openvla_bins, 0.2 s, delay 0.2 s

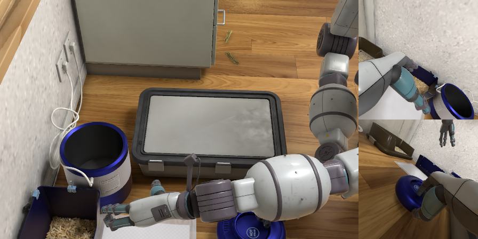R 291 303 1521, -26 74 62, -89 6 -45, 46, tips 21 24 153, 29 89 154, 5 92 155. L -116 197 1249, -42 -5 91, 82 -44 35, 119, tips 21 14 152, 30 -130 154, 6 -130 154. Camera 1396, -1 -69 -72

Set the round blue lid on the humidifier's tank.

108 102 114 127 127 129 67 128 128 128 128 128 128 128 128 128 128 128 128 128 128 128 255 128 128 128 128 128 128 128 128 128
